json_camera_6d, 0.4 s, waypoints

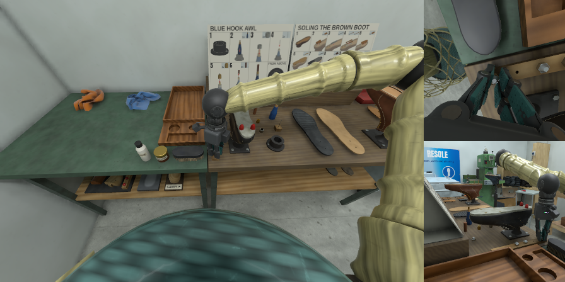R 15 45 587, 0 67 75, 47 -66 59, 13. Camera 501, 0 -66 -75
{"arm": {"position": [0.015, 0.045, 0.587], "rotation": [-0.882, -0.348, 0.316, 0.471, -0.659, 0.587], "gripper": 0.013}}

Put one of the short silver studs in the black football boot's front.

{"arm": {"position": [0.014, 0.010, 0.549], "rotation": [-0.990, -0.103, 0.096, 0.140, -0.740, 0.658], "gripper": 0.000}}
